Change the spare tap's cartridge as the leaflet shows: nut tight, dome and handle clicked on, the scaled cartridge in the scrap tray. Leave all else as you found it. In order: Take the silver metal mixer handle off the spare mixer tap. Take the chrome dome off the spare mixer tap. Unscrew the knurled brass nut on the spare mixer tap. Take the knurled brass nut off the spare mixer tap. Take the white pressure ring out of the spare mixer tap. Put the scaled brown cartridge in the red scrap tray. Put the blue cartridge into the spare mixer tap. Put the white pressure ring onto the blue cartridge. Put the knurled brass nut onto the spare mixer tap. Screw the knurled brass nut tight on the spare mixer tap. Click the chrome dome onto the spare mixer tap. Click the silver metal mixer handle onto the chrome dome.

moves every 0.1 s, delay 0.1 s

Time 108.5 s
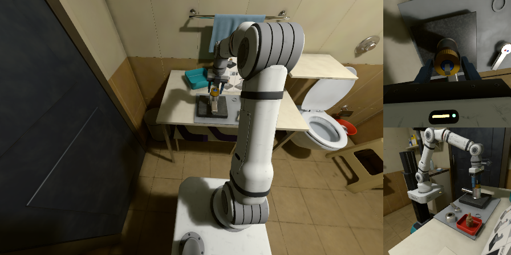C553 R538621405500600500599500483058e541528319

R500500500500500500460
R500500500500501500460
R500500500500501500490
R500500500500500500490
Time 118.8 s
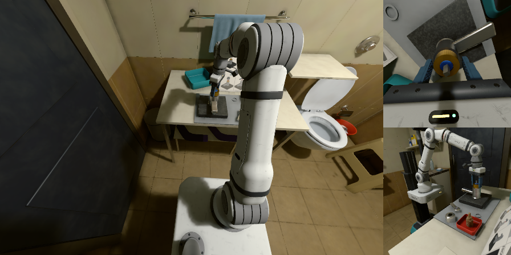C553 R538622405500600500451499413060e541528319

R506471497498491494500
R514476495496486492520
R523482492496485490500
R530490490496486489500
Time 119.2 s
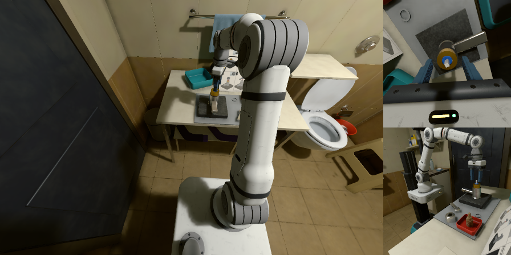C553 R541610404508600497463500407060e540526316

R534498489497486488500
R535505490498485488500
R535509490498485488500
R534511490499486488500
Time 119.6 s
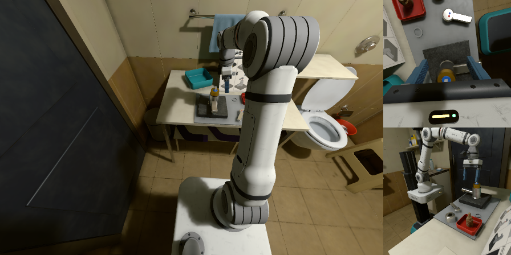C553 R555609400525597496484500401080e542524313

R533513491500486487500
R532514492500486487500
R531514493501486488500
R531515493502485488500
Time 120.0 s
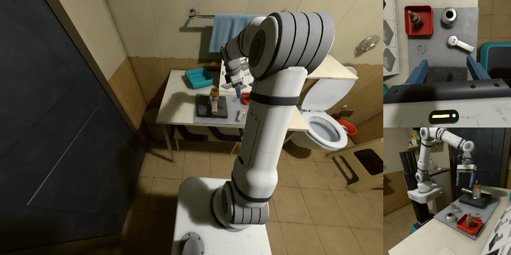C553 R569614396542591502505500400080e543523310

R530515493502485487500
R529516494503486488500
R529517495504486488500
R529517495504486488500
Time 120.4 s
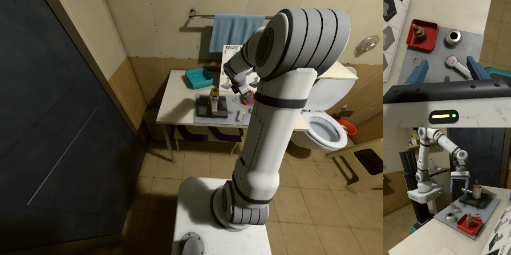C553 R582621393555582516527500404080e545521307

R527517496505485489500
R526518496505485489500
R526518496506485489500
R523519499506486490500
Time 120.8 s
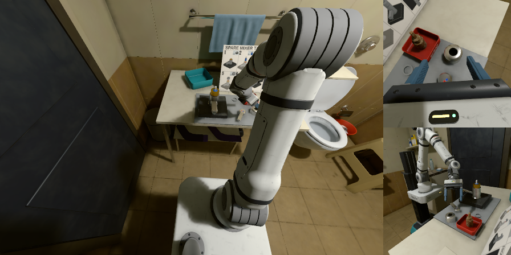C553 R594629391563570534548500412080e548521306

R520519501506486491500
R514515502505488493500
R506507501
hold
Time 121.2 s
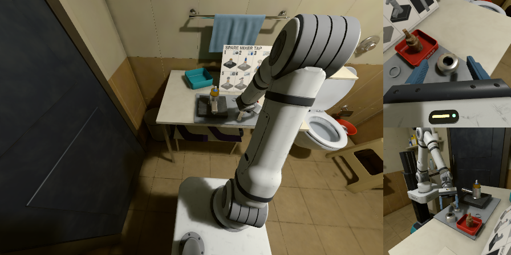C553 R602637391562559551564500423080e554524311

hold
R500500500
R502503502
R505511505
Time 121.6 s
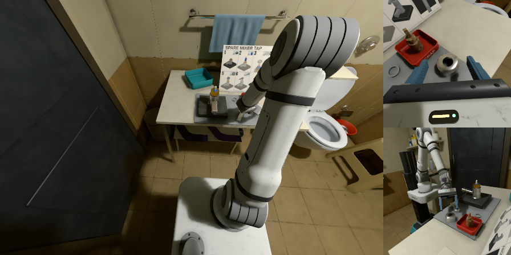C553 R602637391562558553565500424080e554524311

R508517507
R508520507
R507518506
R504515504
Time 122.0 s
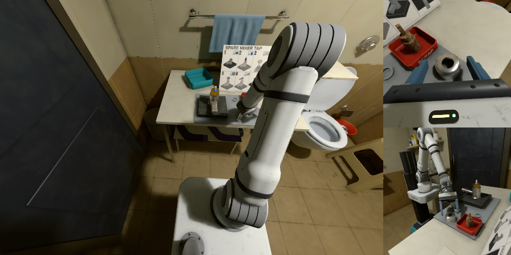C553 R605644393562558553565500424080e557529317

R501510502
R500504500
hold
hold
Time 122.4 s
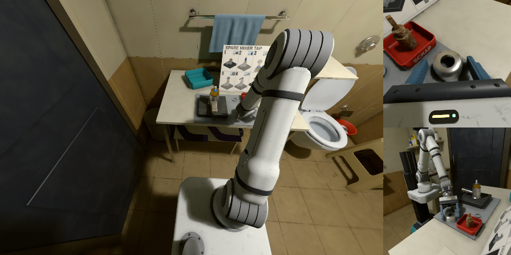C553 R606648394562558553565500424080e559532321

R500500500501500500460
R500500500501500500460
R500500500500500500460
R500500500500500500460
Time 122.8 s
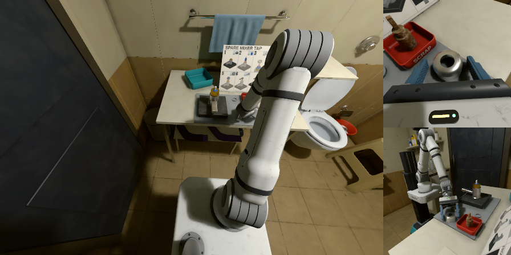C553 R606648394562558553565500424077e559532321

R500500500500500500460
R500500500500500500460
R500500500500500500490
R500500500500500500490
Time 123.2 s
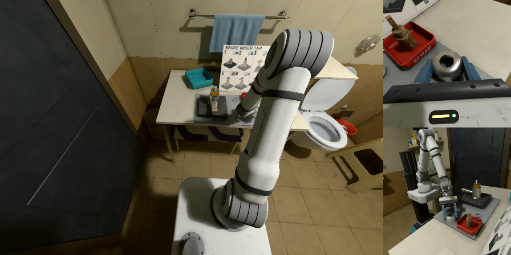C553 R606648395562558553565500424057e559532322

R500500500500500500490
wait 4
R500488500
R498475500500499500500
R491461501500497500500
R482455503500495500500
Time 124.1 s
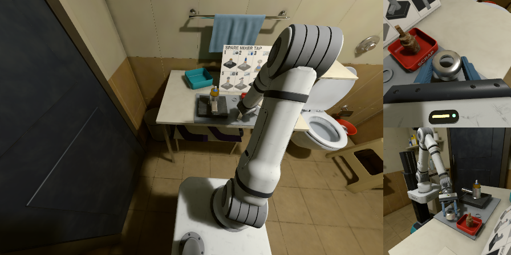C553 R606641395561558554566500425057e558529318

R472454505500493500500
R464457506500492500500
R458463508500490501500
R453467509500489501500
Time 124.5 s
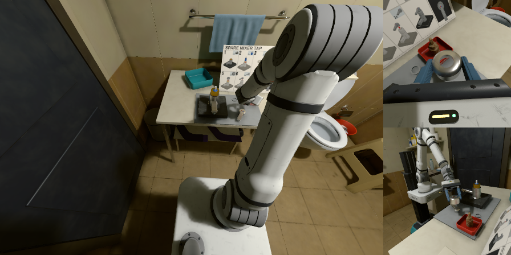C553 R593622397555558560573500432057e550520303

R450471509500488500500
R448474510500488500500
R447478510500488500500
R446481510500487500500
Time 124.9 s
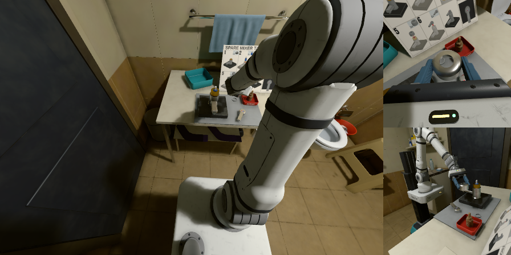C553 R571610401544558568584500446057e544515292

R445485511500487500500
R446489510500487501500
R452495509500489501500
R461501507500491500500
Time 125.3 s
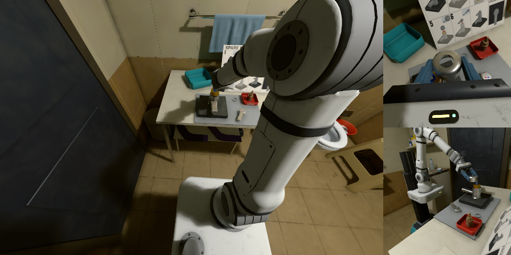C553 R548605405531558575593500462057e540514287

R475510505500494500500
R487517503500497500500
R495518501
R499516500500499500500
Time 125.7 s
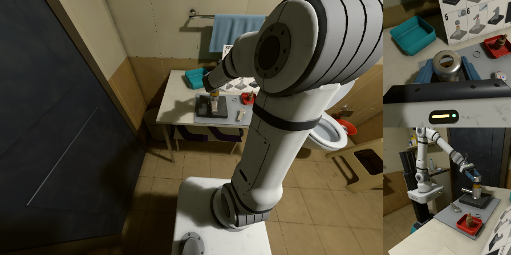C553 R538610407525558577595500469057e537515291

R501510500
hold
hold
hold
R500501499
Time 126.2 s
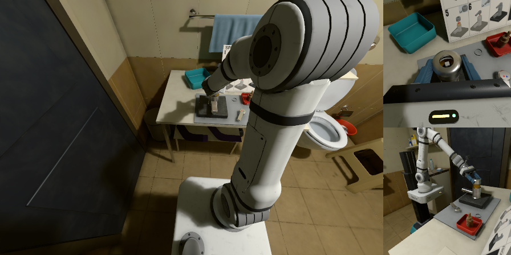C553 R538613407525558577595500470057e537516294

R500503499
R500505500
R500506500
R500506500
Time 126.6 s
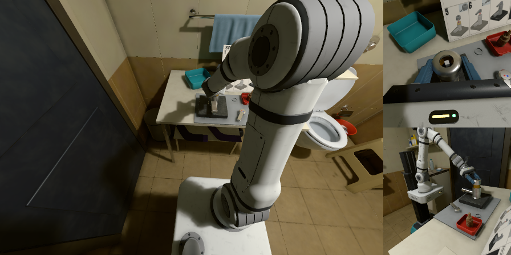C553 R538615407525558578595500470057e536516295

R500505499
R500505499
R500505499
R500506499
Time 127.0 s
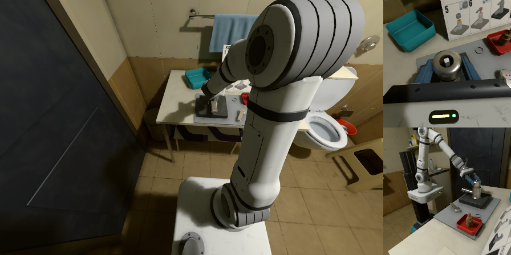C553 R538617407525558578595500470057e536517296

R500506499
R500506500
R500505500
R500505500
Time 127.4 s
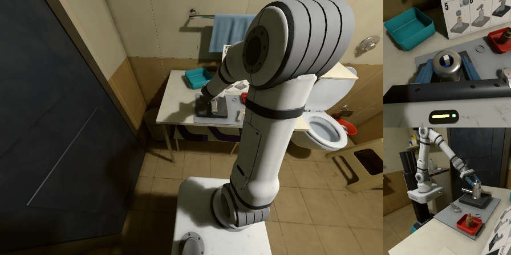C553 R538620407525558577595500470057e536518298

R500505499
R500506499
R500508499
R500510499
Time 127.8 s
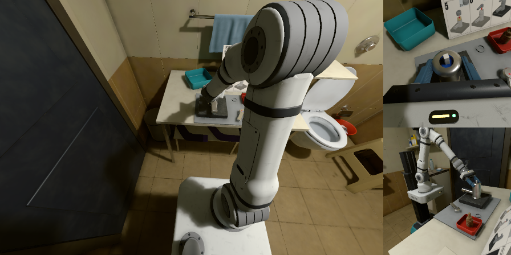C553 R538620407525557578595500470057e535518300

R500513499
R500513499
R500513499
hold
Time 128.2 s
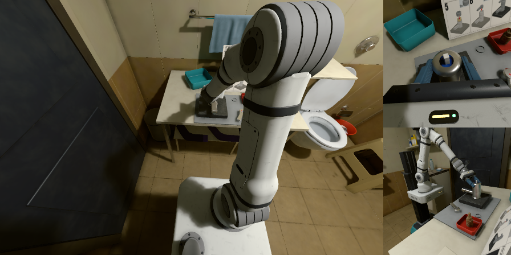C553 R538621408525556579595500470057e535518301

hold
R500505499
R500499499
R500497499
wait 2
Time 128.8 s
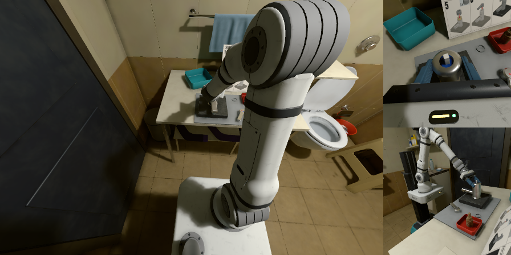C553 R538620407525558578595500470057e535518299

R500499499500500500500
hold
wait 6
R500499500500500500511
hold
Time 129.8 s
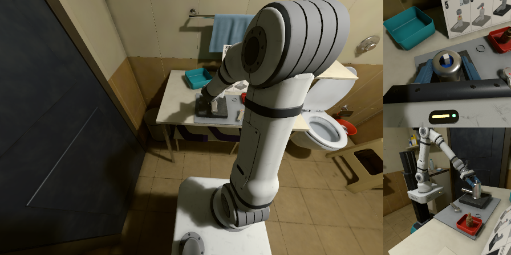C553 R538621407524558578595500470057e536518299

R500500499
R500501499
hold
R499492497
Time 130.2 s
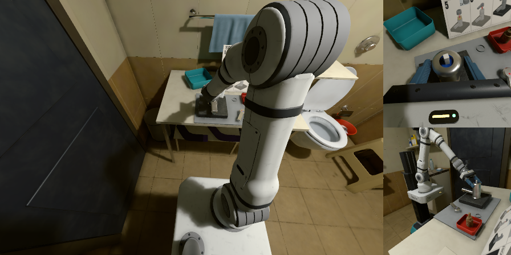C553 R538620407525558578595500470068e536518299

R498479492
R500471486500501501500
R505472483500502501500
R515480482500505500500
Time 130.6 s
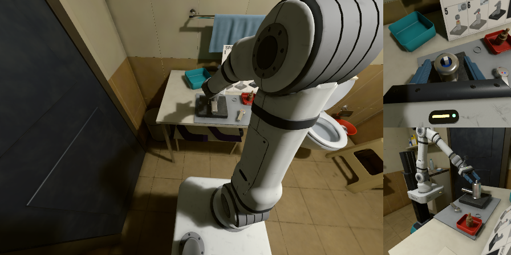C553 R538611403525558578595501469068e537515292

R526490481500507500500
R536502480500509500500
R543512480500511500500
R545521482500512499500
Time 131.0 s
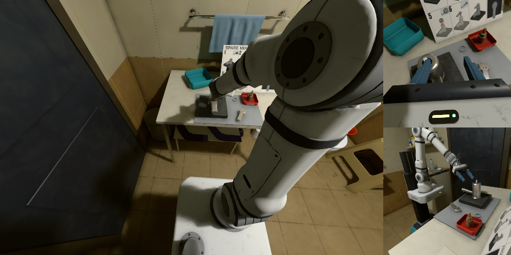C553 R550609395533558574591501459068e539513282

R545526485500513499500
R543531488500512500500
R540533491500512500500
R535534494500510500500
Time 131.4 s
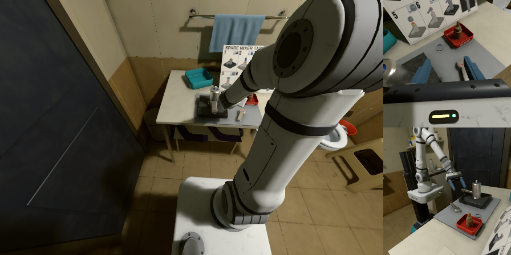C553 R569621389546558567582501443068e542514288

R529534499500508500500
R521530502500506500500
R514524504500504499500
R507514502500502499500
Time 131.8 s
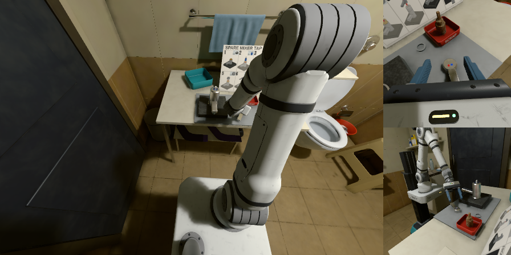C553 R580634388553558562576501435068e545519303

R503506501
hold
hold
R503508503
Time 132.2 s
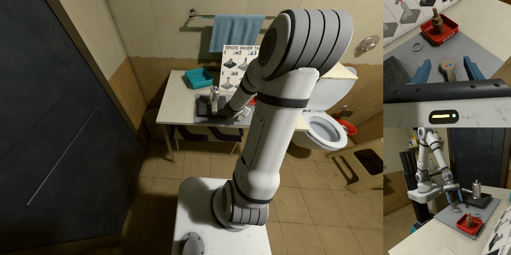C553 R582637389554558561575500434068e546522307

R506516507
R508520509
R507519508
R504516504
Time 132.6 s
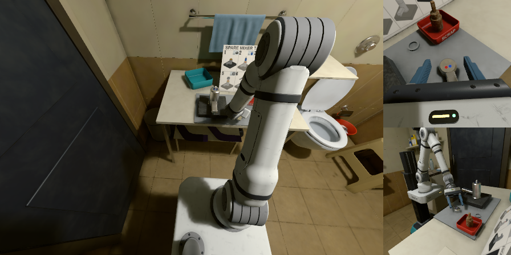C553 R584643392554558561575500434068e548525314

R501512502
R500506500
hold
hold
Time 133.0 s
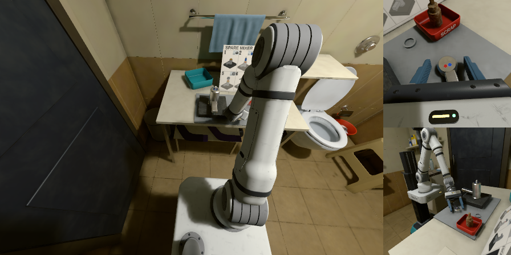C553 R585648392554558561575500434068e549529319

R500499500500500500460
R500500500500500500460
R500500500500500500460
R500500500500500500460
R500499500500500500460
R500499500500500500460
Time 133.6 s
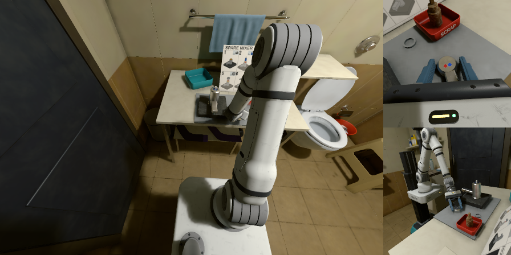C553 R585648392554558561575500434045e549529319

R500500500500500500490
R500500500500500500490
R500500500500500500490
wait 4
R500490500
R500478500
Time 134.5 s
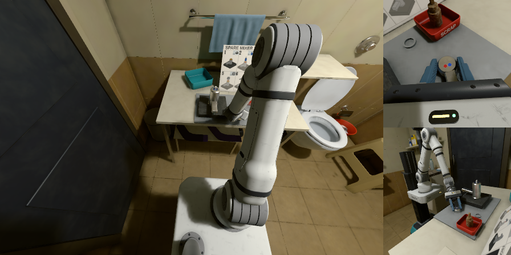C553 R585648392554558561575500434041e549529319

R497465501500499500500
R493457502500498500500
R486453504500496500500
R480454506500494500500
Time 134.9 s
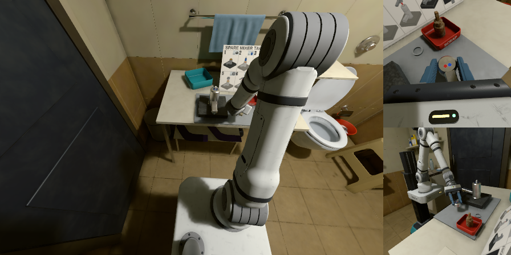C553 R584635393553558562576500435041e547522307

R473457508500493500500
R468461510500492500500
R464465512500490500500
R460469513500489500500
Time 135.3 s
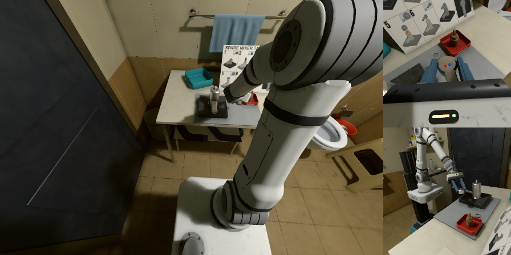C553 R573616396547558567582500443041e543515292

R456473514500489500500
R454478514500489500500
R456484514500489501500
R459490513500490501500
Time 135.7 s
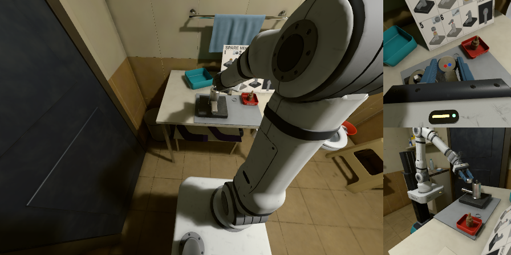C553 R554604402536558573590500457041e540513286

R466498510500492500500
R474505508500494500500
R486509504
R495510501
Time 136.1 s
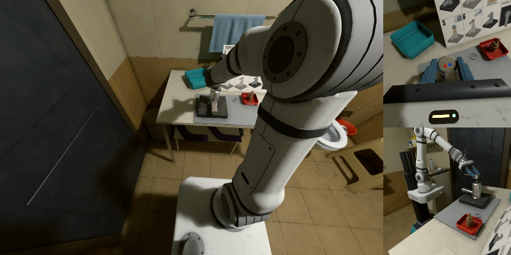C553 R540603407527558577595500468041e538514287

R500507500500499500500
hold
hold
hold
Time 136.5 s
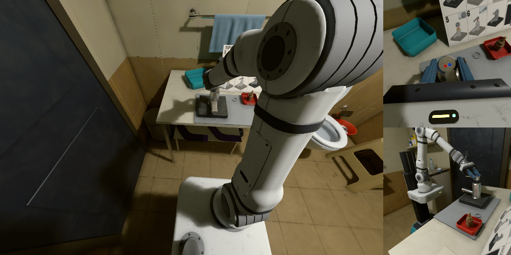C553 R538606407525558577595500469041e537515289

R500500500
R500502500
R500504500
R500505499
R500505499
